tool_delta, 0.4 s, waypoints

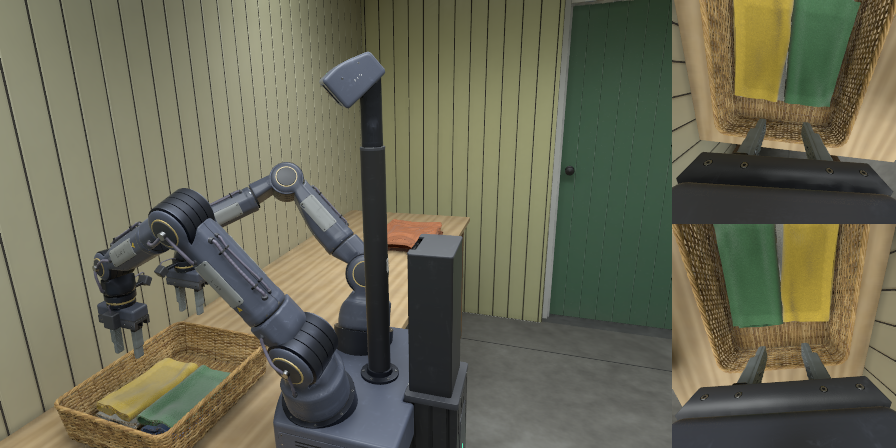R -436 580 1237, -3 100 1, -92 -3 38, 49. L -524 581 1024, -4 100 2, 92 4 -38, 51. Base. Camera 1612, -1 28 96, 100 5 0

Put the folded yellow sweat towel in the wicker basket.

R487469482499500500510 L494531482501500500509 B500500500
